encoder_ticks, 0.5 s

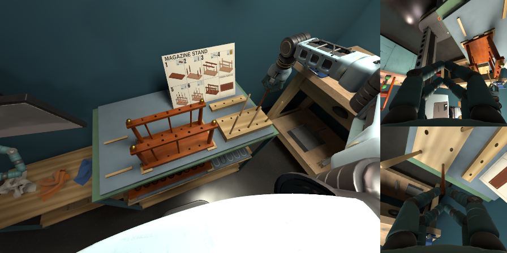R joints 91 66 -102 64 85 -73 -34, 533 -554 1001, 12 -18 -98, 83 56 0, 4, tips 19 -11 131, 19 9 131, -19 7 130, -19 -5 130. L joints 118 88 -117 96 -54 104 -18, 347 382 1104, -30 -53 -79, 87 -50 0, 0, tips 19 8 130, 19 -5 130, -19 -7 130, -19 6 131. Torso joints 785. Base. Head -16 57. Camera 121 -20 1472, 53 -15 -84, -28 -96 0
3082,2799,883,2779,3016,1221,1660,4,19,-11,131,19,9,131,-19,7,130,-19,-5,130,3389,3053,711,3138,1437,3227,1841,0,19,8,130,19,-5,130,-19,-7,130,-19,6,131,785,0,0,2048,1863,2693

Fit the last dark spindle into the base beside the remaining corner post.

3141,2808,912,2787,3003,1137,1646,0,19,-3,128,19,-2,127,-19,-1,126,-19,2,127,3389,3054,711,3138,1437,3227,1841,0,19,6,129,19,-1,129,-19,-4,129,-19,3,129,785,0,0,2048,1863,2693
